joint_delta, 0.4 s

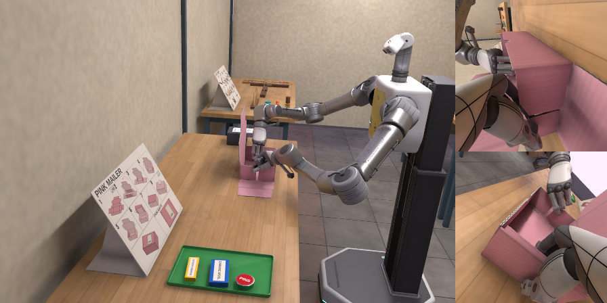R joints 45 38 -42 99 79 -72 -40, 634 -102 25, 9 0 -100, -2 100 0, 12, tips 16 37 132, 24 65 134, 6 66 133, -12 65 130. L joints 35 53 -61 116 9 -30 -16, 649 130 55, 83 0 -56, -1 100 0, 0, tips 18 -41 122, 19 -59 124, 7 -49 68, -11 -47 60. Torso joints 687. Base. Camera 523 1815 784, 13 -92 -36, -99 -15 3

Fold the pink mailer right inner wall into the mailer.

R507498489503484492516488t498525491i498485495m500493499r501497500 L560507490569549430524500t499503500i499499500m500502512r500503511 B500500500
